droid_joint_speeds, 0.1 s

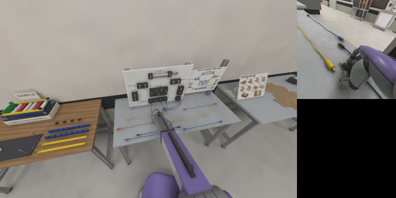R joints -23 67 197 -37 -93 168, 632 93 -3, 35 -29 -89, -63 -77 0, 11, tips 18 27 104, 18 69 104, 6 36 87, -9 32 79, -18 32 70. Torso joints 697. Base. Camera 36 189 920, 70 15 -70, 21 -98 0

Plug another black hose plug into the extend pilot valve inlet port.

[0.00, 0.00, 0.000, 0.00, 0.00, 0.00, 0.95, 0.000, 0.000, 0.000, 0.000, 0.000, 0.000, 0.000, 0.000, 0.000, 0.000, 0.000, 0.000, 0.000, 0.000, 0.000, 0.000, 0.000, 0.000, 0.00]
